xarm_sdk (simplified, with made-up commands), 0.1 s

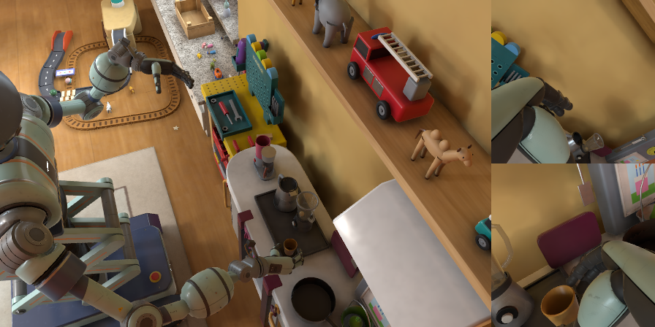R 735 -302 53, 55 59 -59, 74 -67 2, 51, tips 16 13 125, 24 79 126, 6 78 125, -10 42 59. L 524 205 429, 18 -95 -25, -96 -23 17, 96, tips 15 12 123, 21 -106 124, 4 -106 125, -13 -107 122. Camera 407 -784 1318, 20 56 -80, 94 -35 0
right.set_servo_cartesian([735.1, -301.8, 53.4, 178.1, -53.7, 49.2])
right.set_gripper_position(452)
right.move_thumb(15.9, 12.5, 124.7)
right.move_index(23.9, 79.3, 125.6)
right.move_middle(6.3, 77.8, 125.3)
right.move_ring(-10.1, 41.6, 58.7)
left.set_servo_cartesian([524.5, 205.1, 429.2, 145.8, -72.3, -43.8])
left.set_gripper_position(850)
left.move_thumb(15.0, 11.9, 123.1)
left.move_index(21.1, -105.6, 124.2)
left.move_middle(4.0, -106.2, 125.3)
left.move_ring(-12.6, -106.9, 121.5)

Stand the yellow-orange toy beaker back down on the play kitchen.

right.set_servo_cartesian([716.5, -319.5, 76.3, 178.1, -53.7, 49.1])
right.set_gripper_position(619)
right.move_thumb(14.9, 2.5, 124.7)
right.move_index(23.9, 89.7, 125.7)
right.move_middle(6.3, 89.2, 125.3)
right.move_ring(-10.1, 40.2, 64.6)
left.set_servo_cartesian([524.4, 205.1, 429.1, 145.9, -72.3, -43.8])
